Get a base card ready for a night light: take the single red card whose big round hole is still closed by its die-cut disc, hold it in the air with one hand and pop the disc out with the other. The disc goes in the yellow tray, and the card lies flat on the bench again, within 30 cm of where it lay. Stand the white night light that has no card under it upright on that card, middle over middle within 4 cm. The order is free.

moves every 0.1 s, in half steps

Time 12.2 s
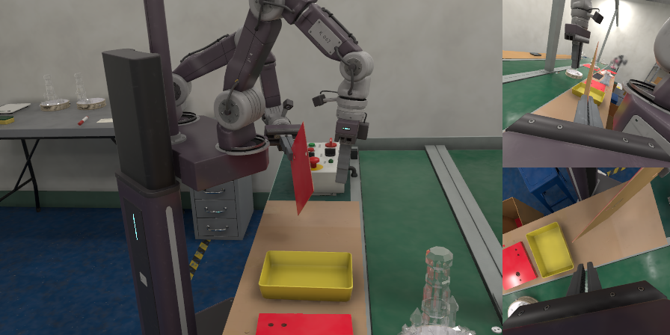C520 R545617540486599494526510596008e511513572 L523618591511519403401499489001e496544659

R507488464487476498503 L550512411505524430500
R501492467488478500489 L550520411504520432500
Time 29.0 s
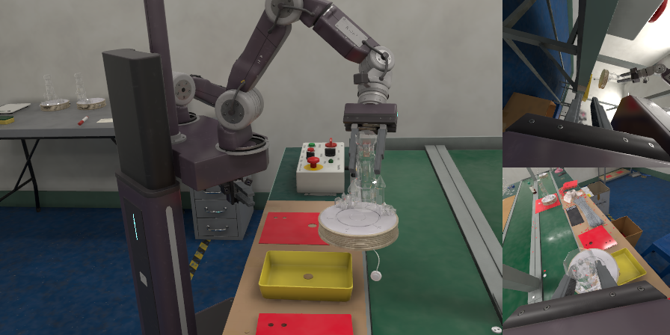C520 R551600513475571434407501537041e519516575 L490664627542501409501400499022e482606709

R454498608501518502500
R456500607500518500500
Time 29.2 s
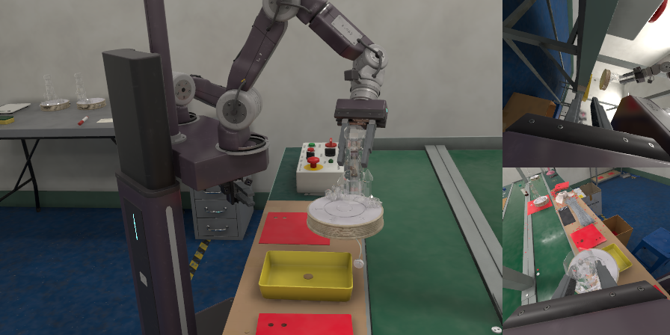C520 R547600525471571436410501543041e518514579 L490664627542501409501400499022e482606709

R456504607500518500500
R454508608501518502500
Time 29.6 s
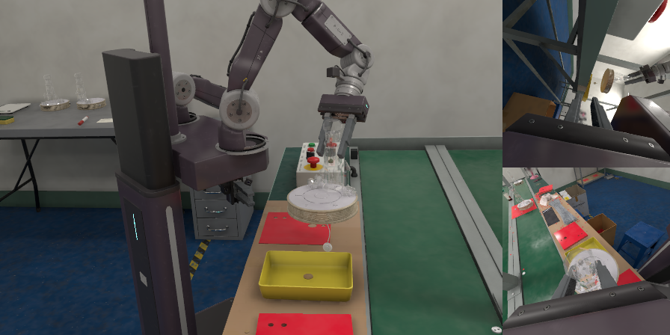C520 R538602547464571439415501552041e515512587 L490664627542501409501400499022e482606709

R453524602500516500500
R455530601501514502500
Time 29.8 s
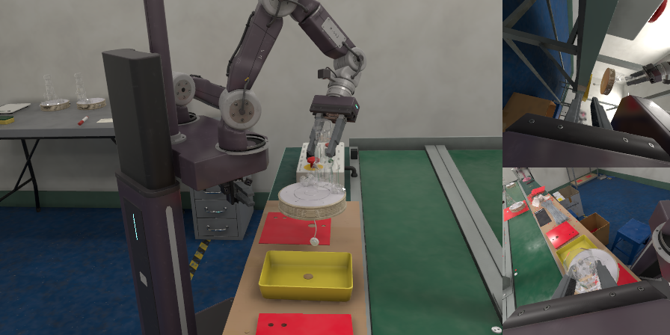C520 R533605558461571441418502557041e515512590 L490664627542501409501400499022e482606709

R459542596501512502500
R464552589501512502500
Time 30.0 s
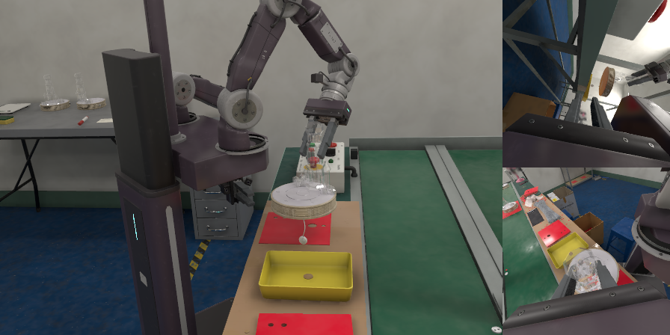C520 R530610568458570443420501560041e517514595 L490664627542501409501400499022e482606709

R473562572501510502500
R480566556
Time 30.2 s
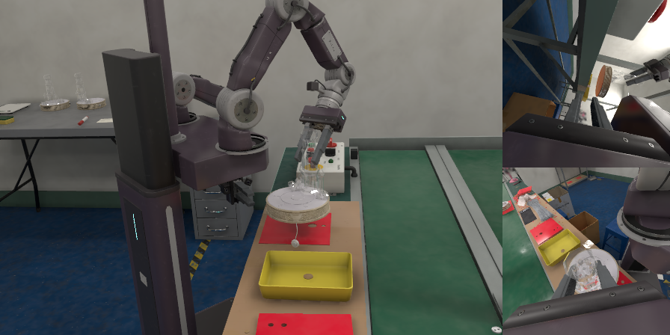C520 R527617575456570444422501562041e521517599 L490664627542501409501400499022e482606709

R488566539502504499500
R497560527
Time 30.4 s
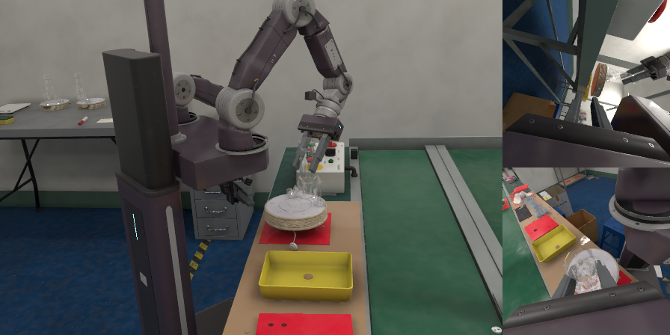C520 R526624579456571444422501563041e525520603 L490664627542501409501400499022e482606709

R500548516
R499536510
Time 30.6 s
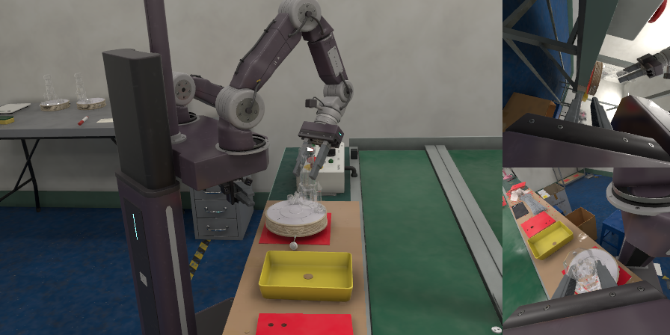C520 R527629580456571445423501563041e529524606 L490664627542501409501400499022e482606709

R497522506500500500500
R498510504
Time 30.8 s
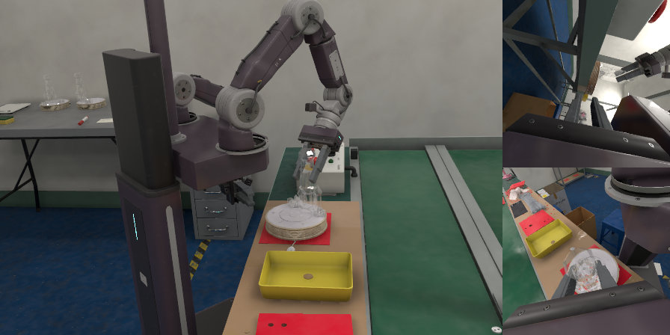C520 R527631581456571445423501563041e531526607 L490664627542501409501400499022e482606709

hold
hold
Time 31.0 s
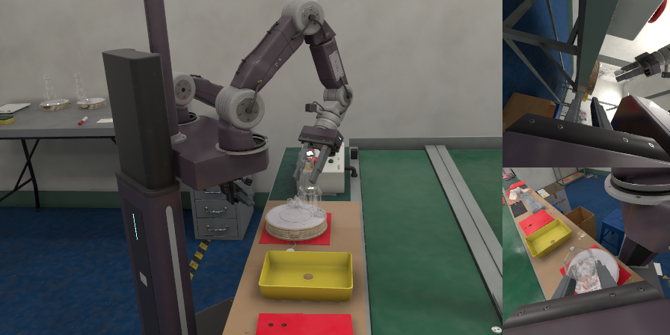C520 R527631581456571445422501563041e531526607 L490664627542501409501400499022e482606709

hold
hold
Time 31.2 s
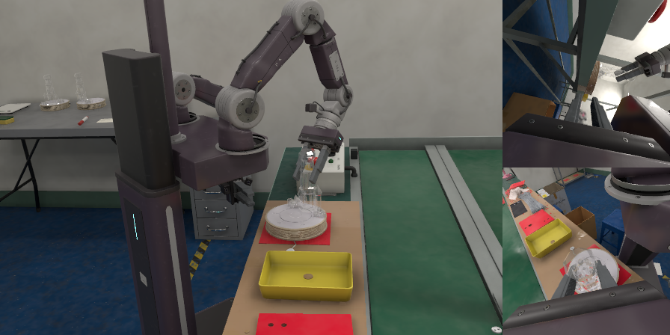C520 R527631581456571445422501563041e531526607 L490664627542501409501400499022e482606709

hold
hold
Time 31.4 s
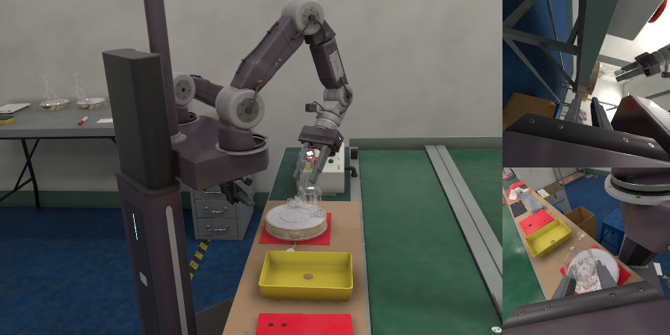C520 R527631581456571445422501563041e531526607 L490664627542501409501400499022e482606709

R497500499500500500540
R497500499500500500540
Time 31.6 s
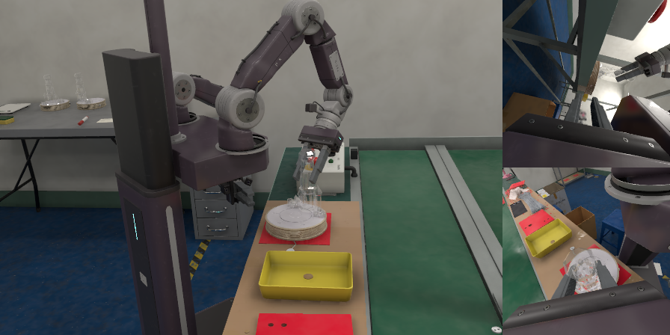C520 R527631581456571445423501563045e532526607 L490664627542501409501400499022e482606709

R497500499500500500540
R499498498500500500524
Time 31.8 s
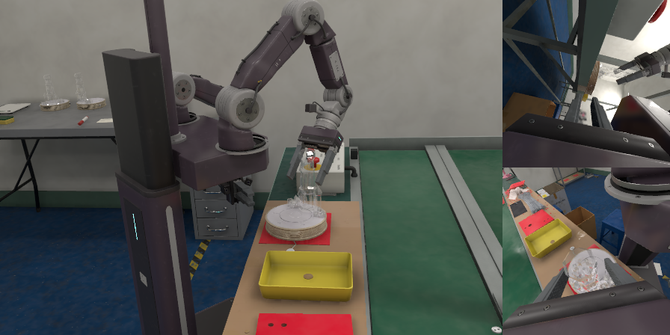C520 R527632581456571445423501563085e532526607 L490664627542501409501400499022e482606709

R500498500
hold
R498498501
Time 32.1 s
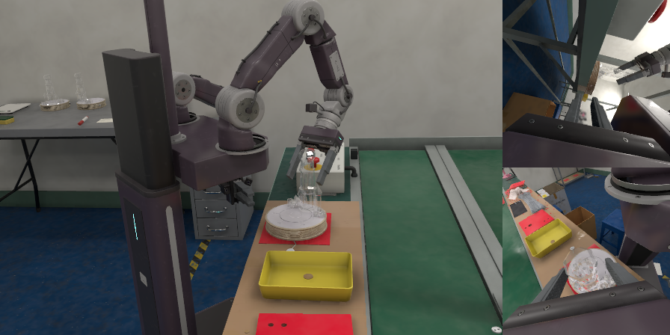C520 R527632581456571445423501563085e532526607 L490664627542501409501400499022e482606709

R503490505
R510480513
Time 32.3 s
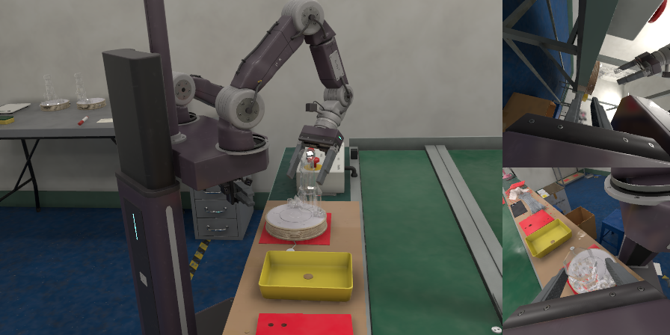C520 R527631582456571445423501563085e531526607 L490664627542501409501400499022e482606709

R520466526
R528452537
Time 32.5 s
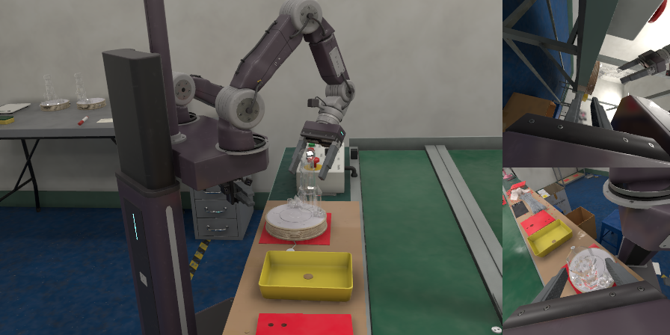C520 R529628584456571445422501563085e530525608 L490664627542501409501400499022e482606709

R529446541
R528448539
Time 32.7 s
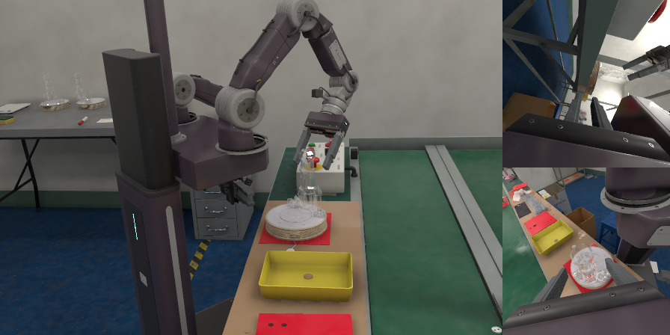C520 R533622589456571445422501563085e528523608 L490664627542501409501400499022e482606709

R523460531
R516472519
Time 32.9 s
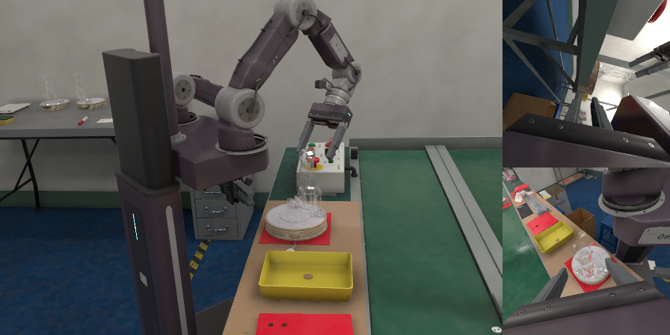C520 R536617592456571445422501563085e527523609 L490664627542501409501400499022e482606709

R505486509
hold
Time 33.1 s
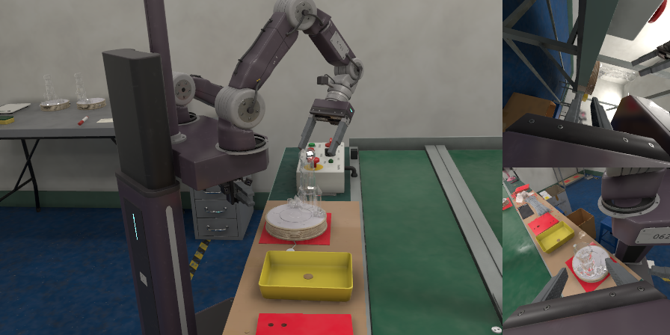C520 R537616593456571445422501563085e527523609 L490664627542501409501400499022e482606709

hold
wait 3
R501500497
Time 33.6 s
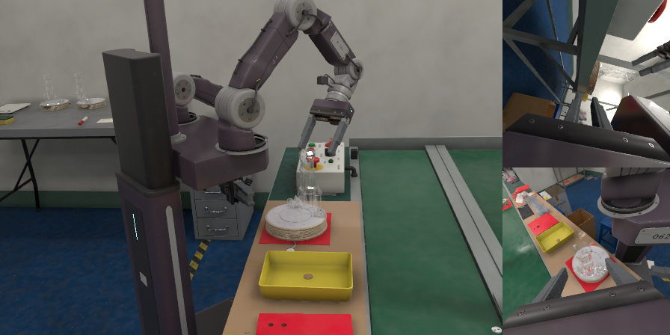C520 R537616593456571445423501563085e527523609 L490664627542501409501400499022e482606709

R500500496
hold
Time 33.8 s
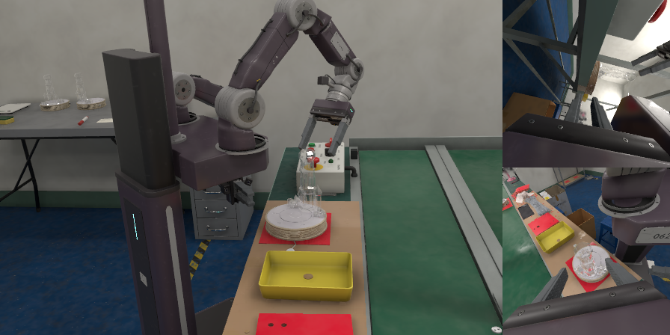C520 R537616593456571445423501563085e527523609 L490664627542501409501400499022e482606709

R497498499
hold
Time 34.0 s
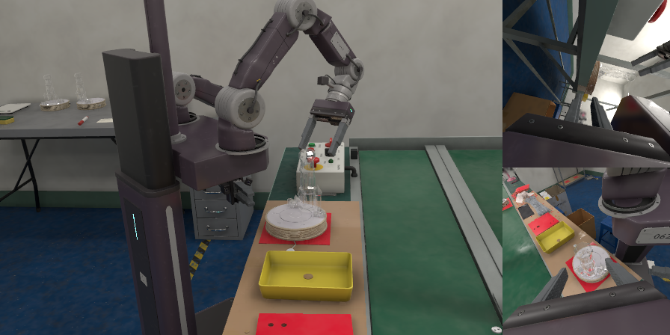C520 R537616593456571445423501563085e527523609 L490664627542501409501400499022e482606709

hold
hold
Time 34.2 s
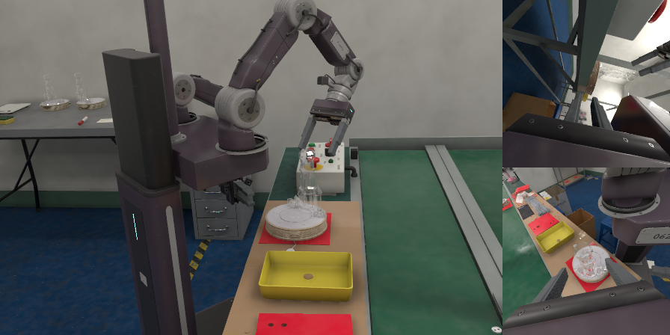C520 R537616593456571445423501563085e527523609 L490664627542501409501400499022e482606709

hold
hold
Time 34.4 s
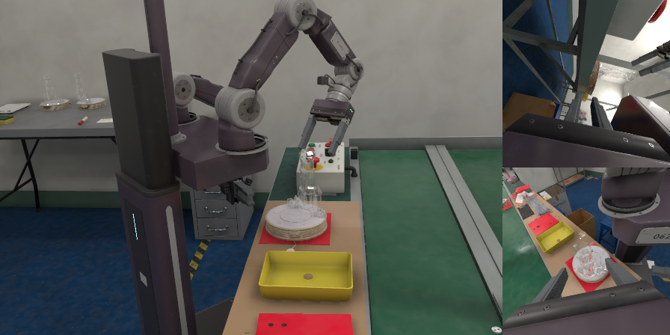C520 R537616593456571445423501563085e527523609 L490664627542501409501400499022e482606709

hold
hold
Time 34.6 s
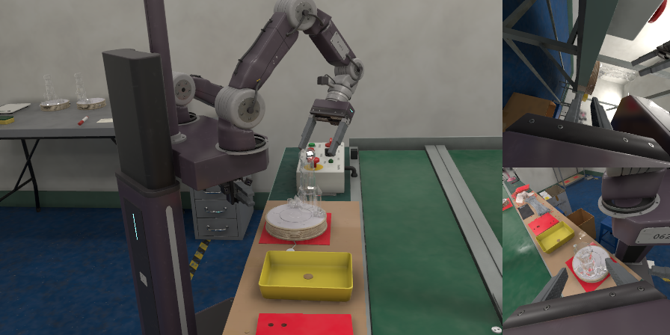C520 R537616593456571445423501563085e527523609 L490664627542501409501400499022e482606709

done
